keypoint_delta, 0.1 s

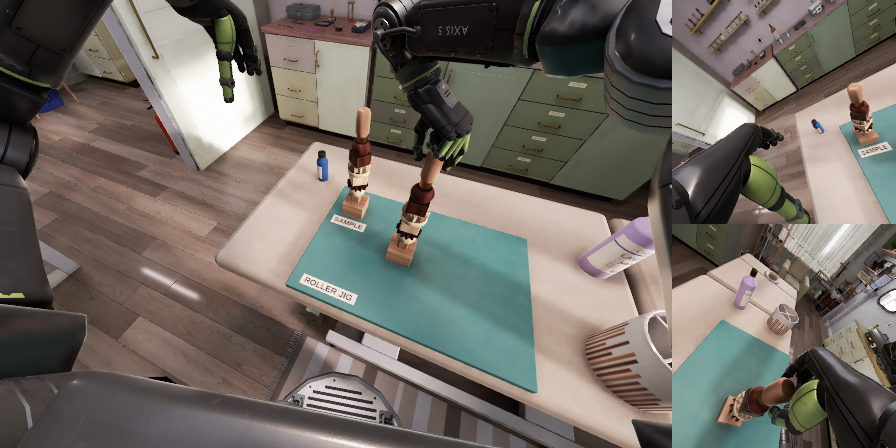R 186 282 387, 0 100 -1, 82 0 -57, 24, tips 14 20 124, 15 73 125, 7 44 66, -10 41 59, -22 41 53. L -163 173 465, 0 100 0, -16 0 -99, 96, tips 15 12 123, 21 -106 124, 4 -106 125, -13 -107 122, -28 -104 102. Camera 630, 0 78 63, 100 0 0

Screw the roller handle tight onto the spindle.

R498498499488501483512501521t501499500i500502500m500500505r500499506l500500503 L499500499501500501501500501
